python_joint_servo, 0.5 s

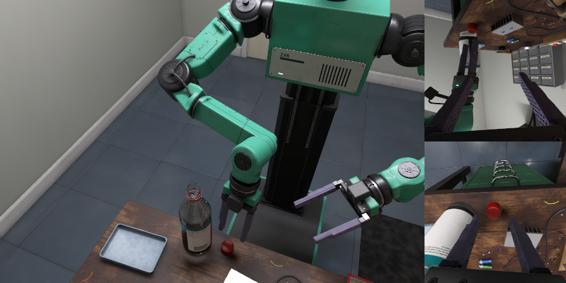R joints 55 35 -84 108 44 -83 83, 473 -84 825, 25 -4 -97, 16 99 0, 50. L joints -3 64 -37 114 -43 11 86, 445 79 928, 58 -74 -34, 79 61 -1, 80. Torso joints 774. Camera 878 26 1540, -67 -27 -70, -37 93 0
right.servo_j([0.963, 0.617, -1.466, 1.878, 0.766, -1.448, 1.446])
right.gripper.move(0.050)
left.servo_j([-0.060, 1.111, -0.637, 1.996, -0.746, 0.192, 1.496])
left.gripper.move(0.080)
torso.move(0.774)

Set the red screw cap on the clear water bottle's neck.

right.servo_j([0.901, 0.564, -1.505, 1.700, 0.698, -1.307, 1.404])
left.servo_j([-0.062, 1.111, -0.636, 1.996, -0.745, 0.192, 1.495])
